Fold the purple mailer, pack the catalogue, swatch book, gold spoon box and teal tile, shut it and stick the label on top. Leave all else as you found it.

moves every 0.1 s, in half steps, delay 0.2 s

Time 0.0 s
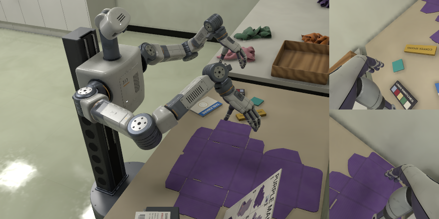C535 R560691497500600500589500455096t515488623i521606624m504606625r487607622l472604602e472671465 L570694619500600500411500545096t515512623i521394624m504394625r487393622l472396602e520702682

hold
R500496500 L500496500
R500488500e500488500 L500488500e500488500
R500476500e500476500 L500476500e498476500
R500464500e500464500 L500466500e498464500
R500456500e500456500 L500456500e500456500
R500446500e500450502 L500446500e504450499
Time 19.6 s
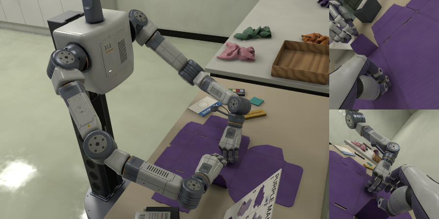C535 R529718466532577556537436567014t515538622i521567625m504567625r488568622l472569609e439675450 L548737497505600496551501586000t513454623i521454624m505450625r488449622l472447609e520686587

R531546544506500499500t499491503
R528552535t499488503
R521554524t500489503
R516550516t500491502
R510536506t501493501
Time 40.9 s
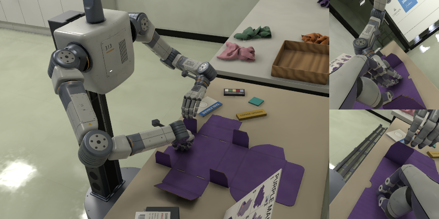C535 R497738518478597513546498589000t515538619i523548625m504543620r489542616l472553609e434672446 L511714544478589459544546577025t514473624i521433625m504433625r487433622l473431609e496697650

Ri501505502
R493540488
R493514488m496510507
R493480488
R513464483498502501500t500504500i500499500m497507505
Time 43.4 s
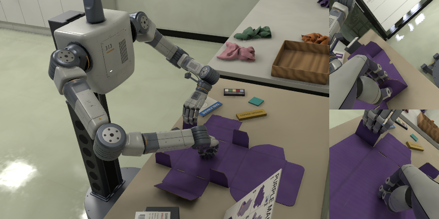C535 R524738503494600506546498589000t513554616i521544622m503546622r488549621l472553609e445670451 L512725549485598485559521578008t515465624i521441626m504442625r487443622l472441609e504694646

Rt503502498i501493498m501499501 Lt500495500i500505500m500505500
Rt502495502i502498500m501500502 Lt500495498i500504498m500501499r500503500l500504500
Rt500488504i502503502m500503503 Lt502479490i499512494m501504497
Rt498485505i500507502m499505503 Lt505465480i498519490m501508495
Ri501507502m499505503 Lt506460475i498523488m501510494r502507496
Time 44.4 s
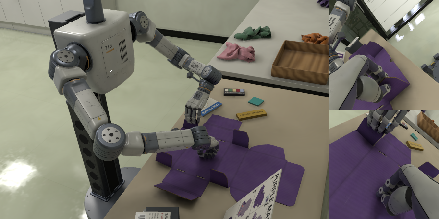C535 R524738503494600505546498589000t514548616i523544623m504545622r488550621l472553609e445670451 L515723547484598486559521578000t517458623i522446625m505448625r488450622l472449610e506694643

Rt496486503i504508503m499506504 L557498466
L555508467t502464478m499511493r501510495
L553520468
L550530470t500465479r502511494
L545540473m500512492r502508496
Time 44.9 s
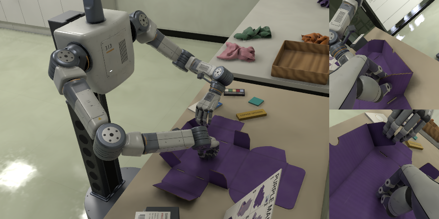C535 R524738502494600505546498589000t514547614i523543623m504544622r488548620l472553609e445670451 L526722540483598486559521578000t519458623i521446626m505447625r487449623l472451609e512693634

L538548478i498525487m500514492r502503498
L533554481t499468481m501515491r500499501
L521544488
Ri503509503 Lt501473486i499523489m505514492r500501500
L505512497t500488495i500510496m502506497r500501499
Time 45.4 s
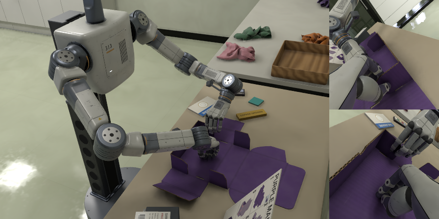C535 R524738502494600505547498589000t514547614i523543623m504544622r488548620l472553609e445670451 L536730535483597485559522578000t517455622i520445626m500445626r489456619l472451609e515693625

L505498497t500501500i500499500m499500500r500500499l500499500
L507462496t499503500i500498500m496498500r500497500l500497500
L512420493t499505500i499496500m498496499r500494500l499495500
L528406504t498515501i500487500m500491498r499478503l499481501
L541420522i500489499m501489499r499481502l500483501
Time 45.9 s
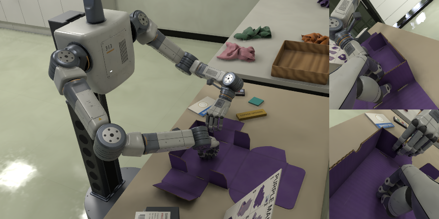C535 R524738502494600506546498589000t514547614i523543623m504544622r488548620l472553609e445670451 L536725535484598485559521578000t518458622i521442626m501444626r488455619l473450609e516693624

Ri503509503 L537452522t499511502i501493499
Lt499504501i500500499m502497500r500494500l501495499
Li500501500m502500500r500496501
Ri503509504 Li500501500l500499500
Rt496486505 L502502496
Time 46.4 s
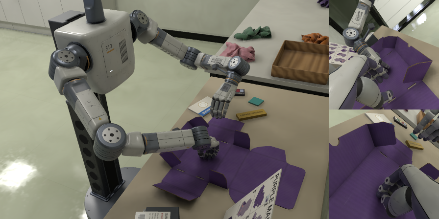C535 R524738502494600505546498589000t514547614i523544622m504544622r488548620l472553609e445670451 L542710539485598485559521578025t515473624i521432625m502433625r488435621l472432609e522687626

hold
L509504507t500501500
L523506526498496501500
L538512548498494501500
L547526560497494499500
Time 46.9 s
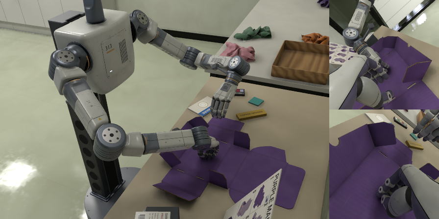C535 R524738502494600505546498589000t514547614i522543623m504544622r488549621l472553609e445670451 L543710540485598485559521578025t515473624i521433625m504433625r487433622l472431609e522687626

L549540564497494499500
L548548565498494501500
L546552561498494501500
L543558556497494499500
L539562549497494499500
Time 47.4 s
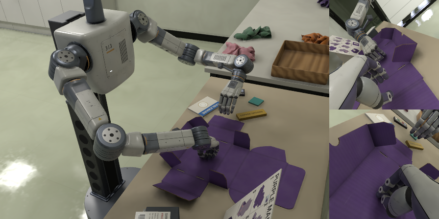C535 R524738502494600505546498589000t514547614i522543623m504544622r488549621l472553609e445670451 L554718556485597481554523581025t515473624i521433625m504433625r487433622l472431609e519686635

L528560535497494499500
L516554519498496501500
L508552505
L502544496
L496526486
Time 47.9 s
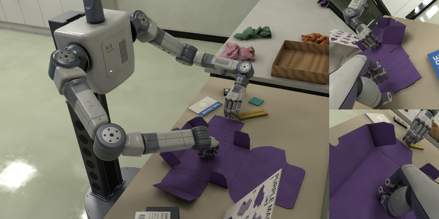C535 R524738502494600505546498589000t514547614i522543623m504544622r488549621l472553609e445670451 L561733566486597478550526583025t515474624i521433625m504433625r487433622l472431609e516687638

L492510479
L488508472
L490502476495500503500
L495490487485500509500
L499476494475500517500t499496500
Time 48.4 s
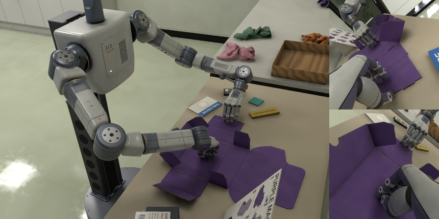C535 R524738502494600505546498589000t514547614i522543623m504544622r488549621l472553609e445670451 L559736563487597478550526583027t515475624i521433625m504433625r487433622l472431609e516689636

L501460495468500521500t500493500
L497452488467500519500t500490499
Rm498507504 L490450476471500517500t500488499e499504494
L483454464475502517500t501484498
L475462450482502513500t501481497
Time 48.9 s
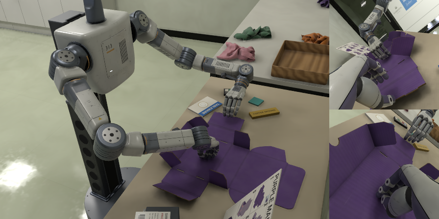C535 R524738502494600505546498589000t514547614i522543623m504544622r488549621l472553609e445670451 L558727561475587457544550574036t514484626i521433625m504433625r487433622l472431609e514691635

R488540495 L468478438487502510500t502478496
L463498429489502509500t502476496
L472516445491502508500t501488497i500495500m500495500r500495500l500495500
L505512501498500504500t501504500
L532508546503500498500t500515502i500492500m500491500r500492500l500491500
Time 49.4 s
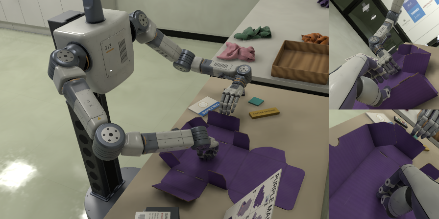C535 R523738502493600505546499589000t514546614i522542623m504544622r488548620l472553609e445670451 L551718549468579447541562567012t515460621i521433625m504433625r487433622l472431609e513693632

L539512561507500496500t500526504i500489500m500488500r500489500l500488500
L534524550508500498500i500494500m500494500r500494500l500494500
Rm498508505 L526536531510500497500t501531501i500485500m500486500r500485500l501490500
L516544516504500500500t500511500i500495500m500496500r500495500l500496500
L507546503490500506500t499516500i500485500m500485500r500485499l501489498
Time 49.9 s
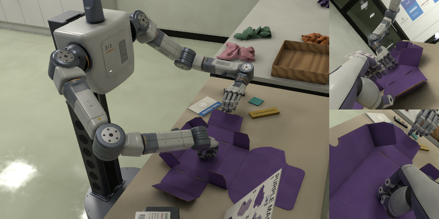C535 R523738502493600505546499589000t514546614i522542623m504544622r488548620l472553609e445670451 L557721560470581450542558570048t516483624i521421625m504420625r487420622l472418610e514691634

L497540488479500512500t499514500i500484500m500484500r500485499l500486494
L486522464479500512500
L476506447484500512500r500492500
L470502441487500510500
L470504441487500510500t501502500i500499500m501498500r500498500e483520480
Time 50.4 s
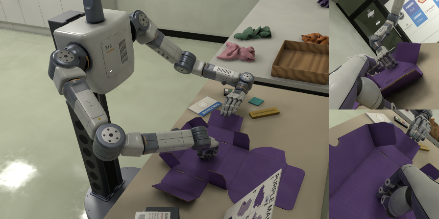C535 R523738502493600505546499589000t514546614i522542623m504544622r488548620l472553609e445670451 L556729557465573441538569562094t515507624i521398626m503400625r487400621l473401605e514693629

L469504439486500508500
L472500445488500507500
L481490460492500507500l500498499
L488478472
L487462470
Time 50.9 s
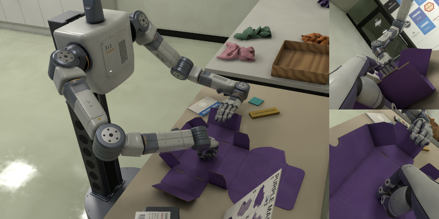C535 R523738502493600505546499589000t514546614i522542623m504544622r488548620l472553609e445670451 L548727544461564434533577555096t515514622i521398626m504397625r487397621l472400605e509699623

L482454462500502500500t501487505
L477456453502502499500t501482507
L472466449t500477508
L470478446t500474509
L477482453t500484504
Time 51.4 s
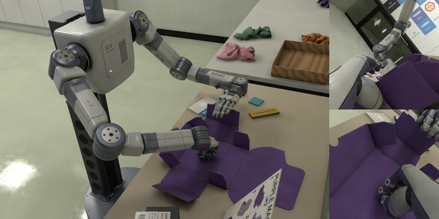C535 R523738502493600505546499589000t514546614i522542623m504544622r488548620l472553609e445670451 L544716537461566435534575556096t515518621i521398626m504397625r487397621l472398604e508699624

L486488464494498506500
L497496483495500503500
L515504514505500497500t500497501
L531508540517500490500t500499500e521478536
L540512555522500487500t500502500e525472546
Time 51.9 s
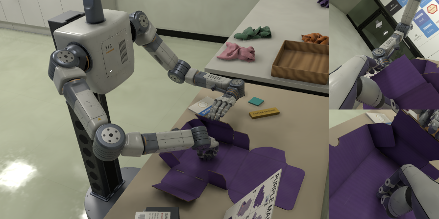C535 R523738502493600505546499589000t514546614i522542623m504544622r488548620l472553609e445670451 L538712529460563434533577554088t515500626i521398626m504397625r487397621l472398604e506702621

L543510561524500486500t500504499r500505500l500503502e527468545
L547502567527500486500t500499500i500501500m500502500r500501500l500501500
L547486560529500483500t500495501i500503501m500503500r500504500l500503502
L541464527527500479500t500494501i500503501
L537448487526502477500t500499498i500502499m500507500r500509500l500502501
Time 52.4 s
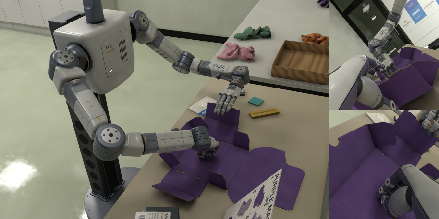C535 R523738502493600505546499589000t514546614i522542623m504544622r488548620l472553609e445670451 L549714545470581449542559569087t515502626i521400626m504398625r487400621l472400605e512694631

L540446458526502477500t500498498i500506499m500512500r500512500l500506503
L544456441526502477500t500498498i500507499m500512500r500512500l500507503
Rm498509506 L545474427525502476500t500493499i500508499m500512500r500512500l500506503
L545492420525502476500t500490500i500510500m500512500r500512500l500510502
L541510415523502477500t500489500i500510500m500512500r500512500l500514501
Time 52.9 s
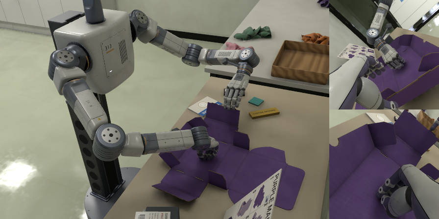C535 R523738502493600505546499589000t514546614i522542623m504544622r488548620l472553609e445670451 L559701540488595471553531579071t515496625i521409626m504411625r487413621l472407608e524683628

L535528419523502477500t500490500i500511500m499512500r500512500l500511500
L527546424525502476500t500491500i500511500m499512500r500512500
Rm497509506 L517554434525502476500t500491500i500512500m500511500r500505500l500507499
L505556453523502477500t500490500i500512500m500506500r500505500l500511500
L498548473520502479500t500491500i500507500m500504500l500507500
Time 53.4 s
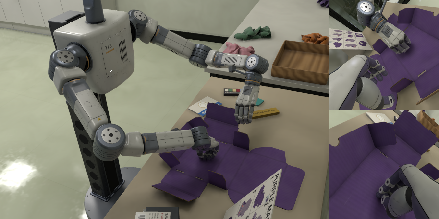C535 R523738502493600505546499589000t514546614i522542623m504544622r488548620l472553609e445670451 L568707521508599493558501582039t515481625i521425626m504430626r487432622l472422609e532675605

L498528489511502487500t500496500i500505500l500505500
Lt500492498i500506499m500503499l500502500
Lt500499500i500501500m500500499
hold
Li500498500m500499500
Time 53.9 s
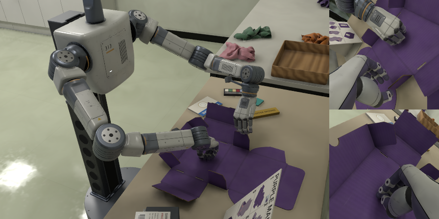C535 R523738502493600505546499589000t514546614i522542623m504543622r488548620l472553609e445670451 L567714516521598504558484580019t515470624i521437625m504436625r487435622l472432609e532674598

hold
L505508497
L505508497501500502500
hold
hold
L503526498t500497499i500501500r500501500l500502500
